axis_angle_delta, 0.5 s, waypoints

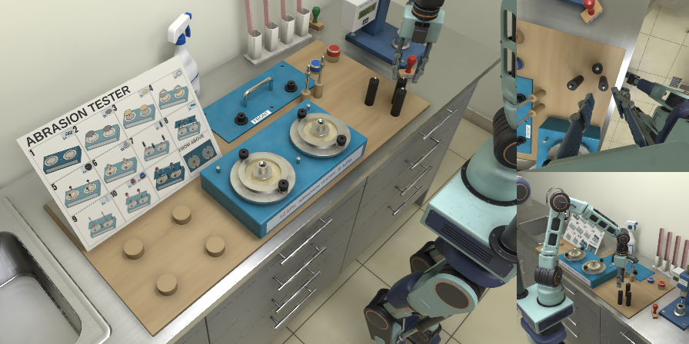R 384 -153 167, 0 0 -100, -87 -49 0, 42. Base. Camera -91 887 1002, 46 -46 -76, -70 -72 1

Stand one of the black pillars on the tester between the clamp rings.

position: 0.0 -0.6 -7.5; rotation: 0.45 0.40 0.80 0.5
base: 0.0 0.0 0.0
